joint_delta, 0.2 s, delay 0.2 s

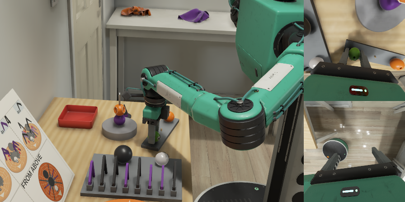R joints 15 107 7 108 -67 106 -160, 401 -528 1154, 0 0 -100, 0 -100 0, 110. L joints 75 45 -87 114 77 -87 46, 507 177 830, 0 0 -100, -40 -92 0, 35. Torso joints 579. Base. Camera 692 1273 1493, -14 -89 -43, -99 14 4

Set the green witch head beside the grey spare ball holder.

L500500500500499500497518
